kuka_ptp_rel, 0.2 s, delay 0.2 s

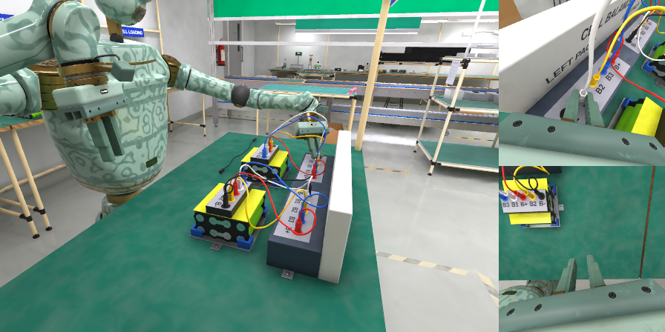R joints 85 82 -47 132 149 -133 89, 369 -348 253, 15 2 -99, 19 -98 1, 20. L joints 76 30 -58 54 115 -72 -31, 704 187 95, 35 -61 -71, -87 -49 0, 13. Torso joints 267. Base. Camera 752 -695 431, -29 86 -41, 95 32 1

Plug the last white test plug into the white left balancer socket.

R: PTP_REL {A1 0.08, A2 -0.03, A3 -0.01, A4 -0.02, A5 0.10, A6 -0.09, A7 0.08}
L: GRIP(0.5)
